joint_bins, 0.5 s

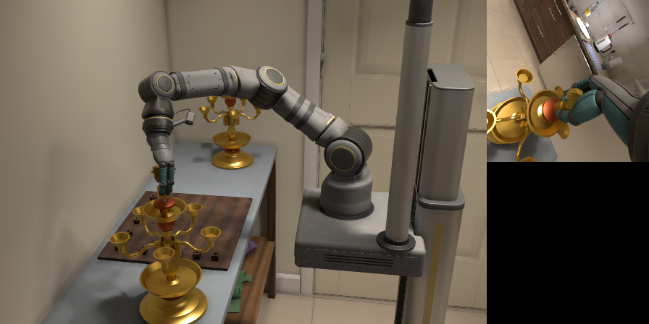R joints 15 53 83 68 -24 74 -65, 445 308 318, 11 4 -99, -40 92 0, 17, tips 13 24 104, 19 53 105, 5 54 105. Torso joints 491. Base. Camera 77 1316 857, 17 -89 -42, -98 -18 -2

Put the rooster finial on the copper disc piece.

125 129 127 124 129 132 129 60 127 114 132 129 135 130 128 136 130 128 128 128 128
